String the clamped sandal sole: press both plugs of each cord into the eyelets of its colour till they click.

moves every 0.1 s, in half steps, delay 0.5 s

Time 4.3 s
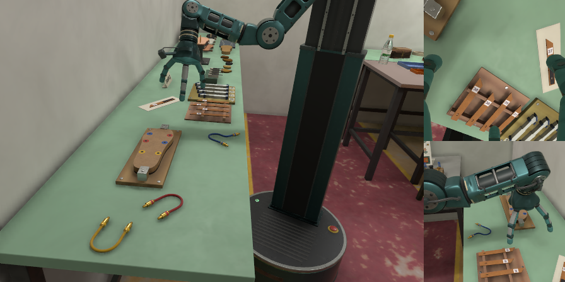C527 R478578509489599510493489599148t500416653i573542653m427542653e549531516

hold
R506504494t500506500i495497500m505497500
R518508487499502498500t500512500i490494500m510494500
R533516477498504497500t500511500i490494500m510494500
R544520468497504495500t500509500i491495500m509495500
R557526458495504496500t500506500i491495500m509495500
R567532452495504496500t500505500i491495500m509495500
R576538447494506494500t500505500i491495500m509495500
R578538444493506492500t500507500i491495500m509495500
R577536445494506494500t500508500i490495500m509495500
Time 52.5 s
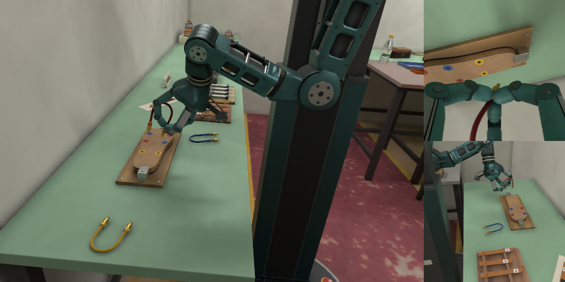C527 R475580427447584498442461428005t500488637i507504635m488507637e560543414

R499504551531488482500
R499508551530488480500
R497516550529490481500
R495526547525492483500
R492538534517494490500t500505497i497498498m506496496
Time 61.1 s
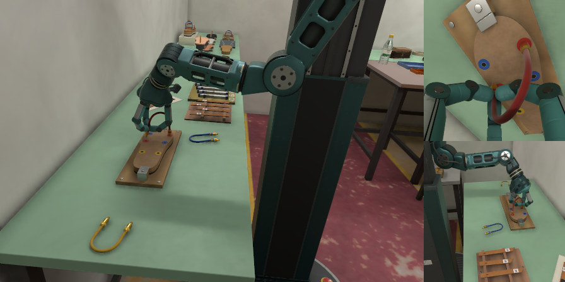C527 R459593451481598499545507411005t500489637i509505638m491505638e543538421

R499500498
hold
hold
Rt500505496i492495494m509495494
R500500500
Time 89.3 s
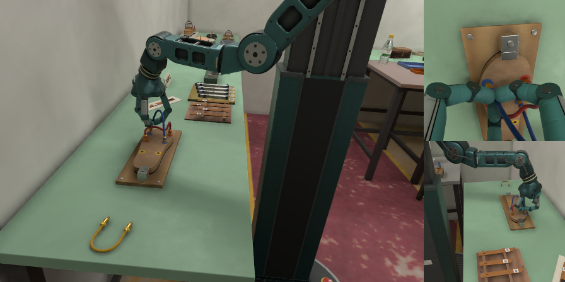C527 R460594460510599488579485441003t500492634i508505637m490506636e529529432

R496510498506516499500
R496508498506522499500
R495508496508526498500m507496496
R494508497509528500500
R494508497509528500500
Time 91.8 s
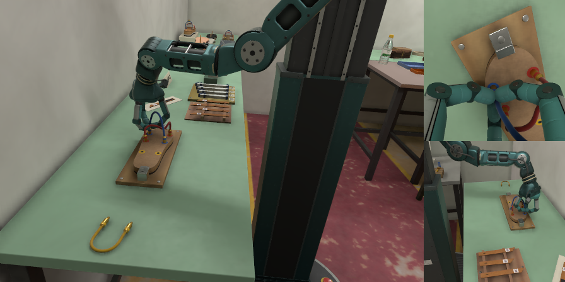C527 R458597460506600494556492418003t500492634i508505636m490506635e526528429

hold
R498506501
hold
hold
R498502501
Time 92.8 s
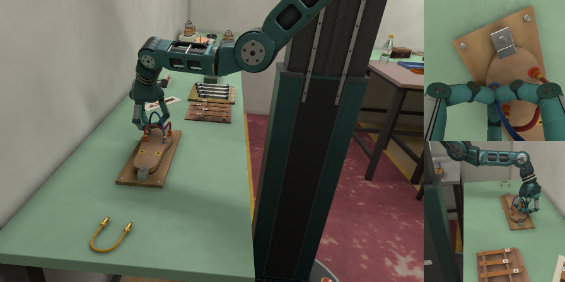C527 R458597460505600494556492418003t500492634i509505637m490506636e527528429

R498506501t500494501i501501499m499501500
Rt500490502i507504500m494503501
Rt500490501i508505500m493504501
Rt500494501i508505501m493504501
Ri504502500m497502500
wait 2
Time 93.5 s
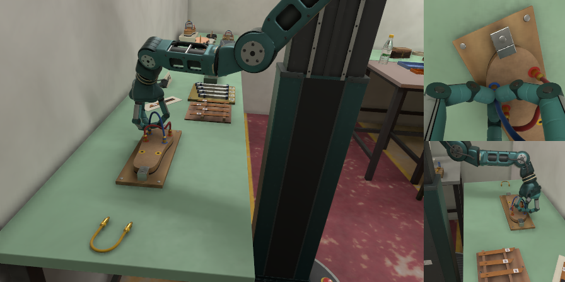C527 R458597460505600494556492418005t500490635i509505636m490506635e527528429

hold
R498498501
R497488502
R496476505
R492462514
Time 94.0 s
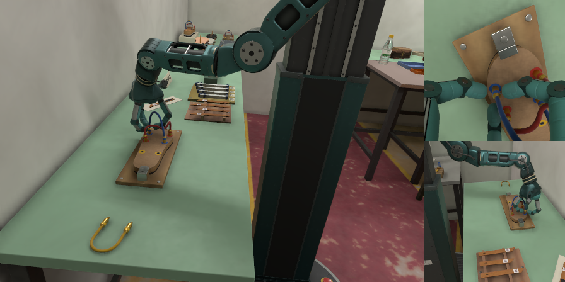C527 R458598460506600494556492418023t500481637i517510636m483510636e527528429

R485452522
R480448509503492494500
R478448482509482488500
R483460450513476483500
R492476429512472481500
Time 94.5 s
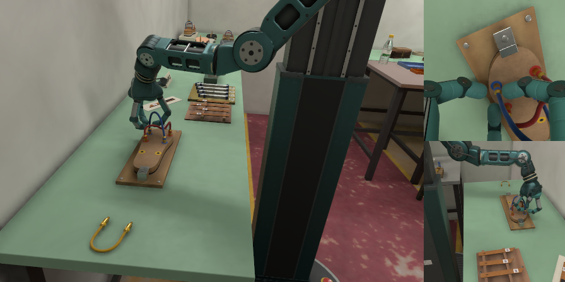C527 R457595461505600494556492418023t500481637i517510636m483510636e526528429

R501488417511470480500
R505496412511470480500
R507502408510470481500
R511506406508470482500
R512508403509470483500
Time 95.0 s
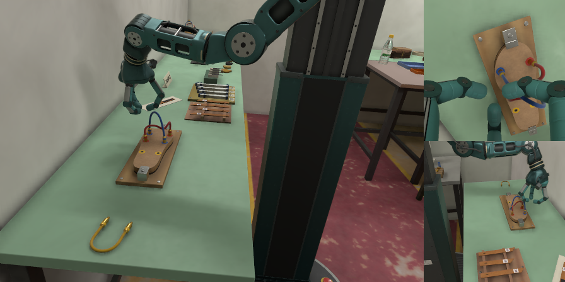C527 R453583459513599500564492423023t500481637i517510636m483510636e521524428

R512508403510468485500
R512510403508468486500
R513510403508468486500
R513510403507466489500
R513510403506466490500
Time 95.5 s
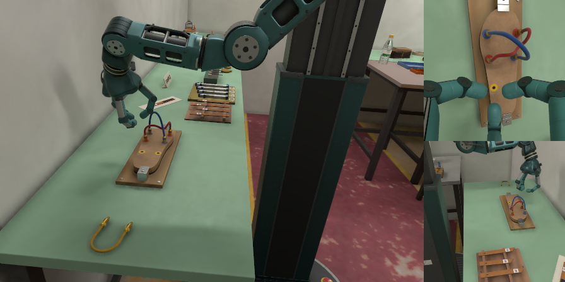C527 R455582436528595516581486443023t500481637i517510636m483510636e519524415

R513510403505466493500
R512510403505464493500
R514512404503464494500
R515510406502464496500
R513508410503466498500
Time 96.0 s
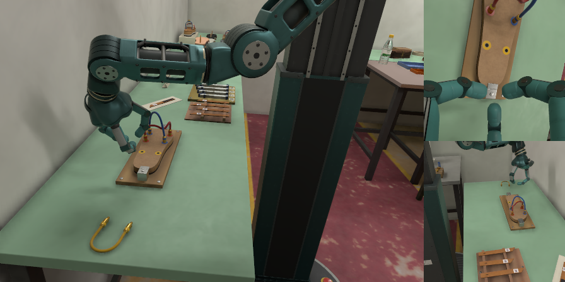C527 R458584411532589533592479467023t500481637i517510636m483510636e520523401

R511508415502468499500
R511508427501472497500
R509508439499476498500
R505504453498482501500
R504502468498486501500
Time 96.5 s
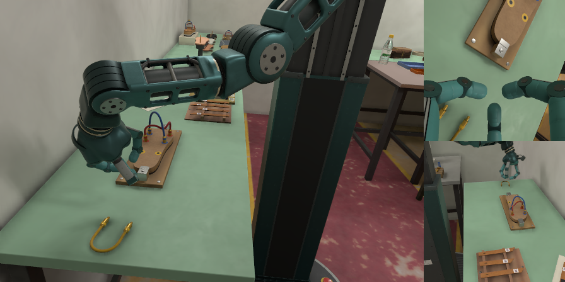C527 R462587384523585548596474501023t500481637i517510636m483510636e523521385

R503502482500492500500
hold
hold
hold
hold
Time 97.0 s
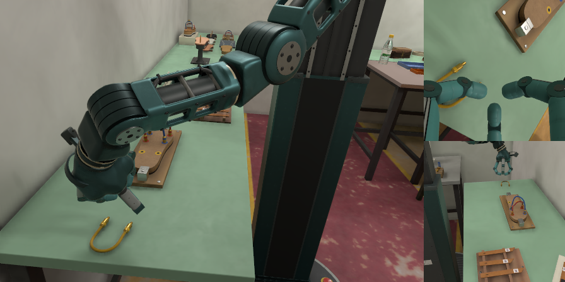C527 R463588368513584553594473521023t500481637i517510636m483510636e525519378

R500502500
R500512500e501514502
R500528500e503534501
R501544502e501546502
R500550500e499544498
R500546500e499542498
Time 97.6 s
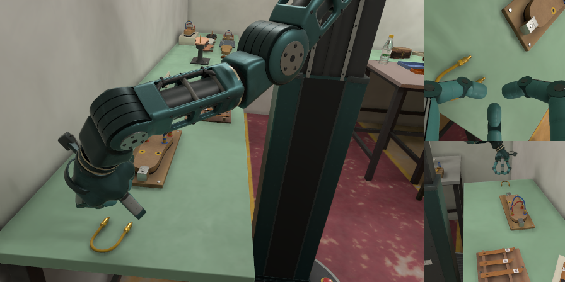C527 R464589366511584553593473524023t500481637i517510636m483510636e525519377

R500534500e503544501
R500518500e503528501
hold
hold
hold
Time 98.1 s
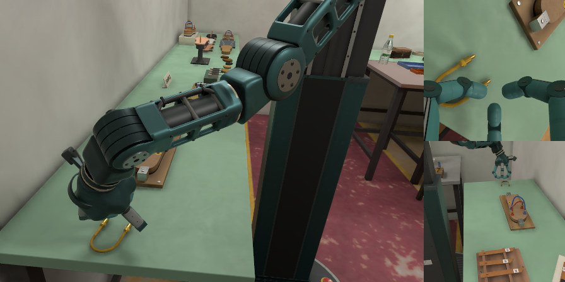C527 R464597366511584553593473524023t500481637i517510636m483510636e525527377

hold
R502514503500502500500
R504526507500504500500
R503528505
R501522502498502501500
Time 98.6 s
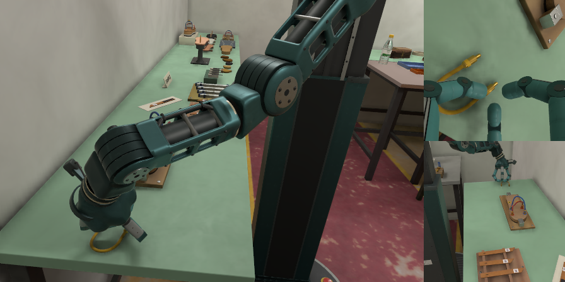C527 R464602366511584553593473524023t500481637i517510636m483510636e526533377

R500514500498502501500
hold
hold
Rt500504500i498499500m502499501
Rt500506500i496498500m504498501
